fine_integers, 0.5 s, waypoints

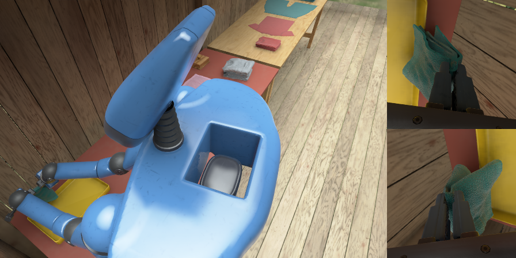R 785 26 974, 64 2 -77, -76 18 -62, 11. L 800 120 974, 59 -24 -77, 78 -10 62, 9. Base. Camera -194 360 2055, 27 -63 -73, -93 -36 -3
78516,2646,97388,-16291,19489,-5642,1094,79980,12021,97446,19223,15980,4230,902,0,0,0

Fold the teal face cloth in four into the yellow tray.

79214,3384,97324,-16122,19268,-6453,719,80861,12702,97320,18926,15804,5019,523,-2,7,-2
